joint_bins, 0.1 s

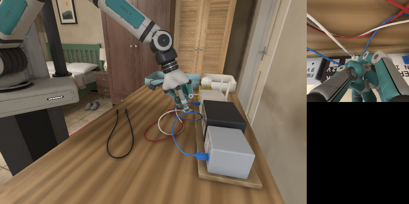R joints -55 34 92 -19 31 -2, 481 535 917, 36 23 -91, 26 91 33, 24, tips 0 32 89, 11 0 143, -3 -11 124, 8 -14 107, -13 -2 145. Torso joints 620. Base. Camera 833 140 1162, -75 52 -40, 57 82 1

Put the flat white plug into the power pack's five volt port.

125 132 123 114 133 154 51 128 128 128 128 128 128 128 128 128 128 128 128 128 128 128 128 128 128 128
